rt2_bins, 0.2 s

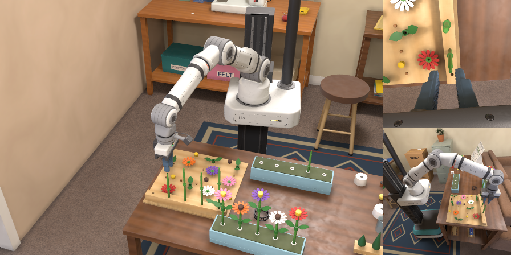R 700 -264 191, -1 0 -100, 99 -15 -1, 21. Base. Camera 1943 80 1279, -80 -16 -58, -18 98 -3

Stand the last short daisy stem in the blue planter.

0 130 124 122 128 128 128 206 128 128 128
